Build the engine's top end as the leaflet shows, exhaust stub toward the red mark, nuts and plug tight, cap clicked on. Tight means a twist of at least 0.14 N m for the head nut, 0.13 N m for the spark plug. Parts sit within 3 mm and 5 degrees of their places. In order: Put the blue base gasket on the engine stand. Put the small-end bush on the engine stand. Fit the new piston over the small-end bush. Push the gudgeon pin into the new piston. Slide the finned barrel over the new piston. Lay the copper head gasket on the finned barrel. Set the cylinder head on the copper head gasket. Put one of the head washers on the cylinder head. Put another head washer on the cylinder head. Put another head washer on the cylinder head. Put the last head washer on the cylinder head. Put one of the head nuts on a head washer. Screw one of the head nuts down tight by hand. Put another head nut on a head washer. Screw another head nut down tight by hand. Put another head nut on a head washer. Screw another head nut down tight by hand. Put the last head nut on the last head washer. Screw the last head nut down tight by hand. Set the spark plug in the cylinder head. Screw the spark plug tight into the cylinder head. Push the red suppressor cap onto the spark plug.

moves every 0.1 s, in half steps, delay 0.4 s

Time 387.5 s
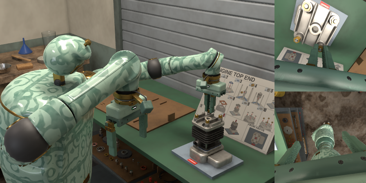C521 R490622462499600500434499425110e438589417 L569656584500600500445500584012e516624626

L503500503501620499500e501502499
L503500503500622497500e503506497
L503500503499612499500e500500500
L503500503500572500500
L501500501501528499500
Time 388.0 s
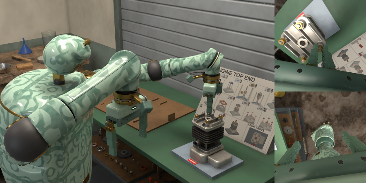C521 R490622462499600500434499425110e438589417 L569656584500600500549500587012e516625626

hold
hold
hold
hold
L500500500500500500500
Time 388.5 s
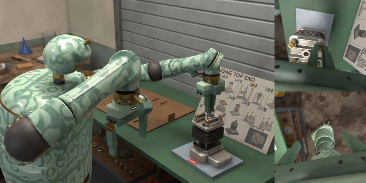C521 R490622462499600500434499425110e438589417 L569656584500600500587500549012e516626626

hold
hold
hold
L500500500500500500500
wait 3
L500500500500490500510
L501500501500448500500
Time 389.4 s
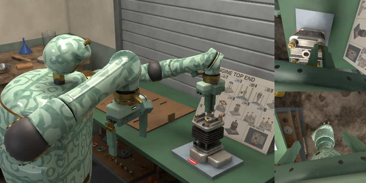C521 R490622462499600500434499425110e438589417 L569656584500600500588500548012e516626626

L501500501500404500500
L500498500500382500500
L499498499500380500500
L499498499500378500500
L500498500500378500500
L499498501500378500500
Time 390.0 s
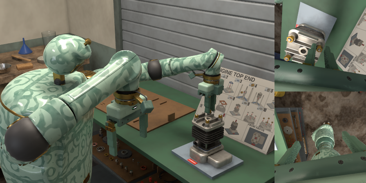C521 R490622462499600499434499425110e438589417 L570656584500600500549500587022e516622627

L499498501500378500500
L497498500500378500500
L499498499500380500500
L499498499500378500500
L500498500500380500500
